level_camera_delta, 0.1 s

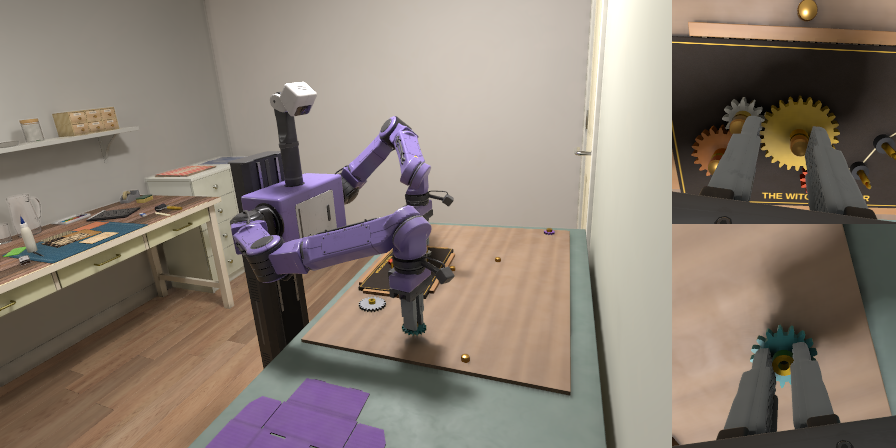R 112 502 826, 0 100 0, -62 0 -78, 17. L 200 476 1208, 2 100 -2, -57 0 -82, 38. Base. Camera 1356, -3 31 95, 99 11 0

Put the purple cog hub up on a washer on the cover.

R500465532500499500483 L564490520496498493500
